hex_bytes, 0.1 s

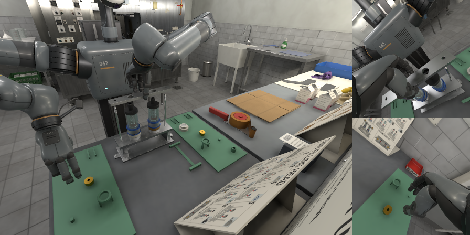R -294 397 313, 0 100 -1, 56 -1 -83, 42, tips 16 18 123, 26 76 125, 6 76 124, -13 40 67. L -119 258 557, 0 100 0, 59 0 -81, 30, tips 16 -23 124, 26 -70 125, 6 -70 125, -13 -42 57. Base. Camera 527, 2 55 84, 100 -4 0

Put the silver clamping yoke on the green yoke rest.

80080080080080080090080080080080080080080080080080080080085F8CF7FE7FD7FF6C4D68800800800800800800800800800800800800800800800
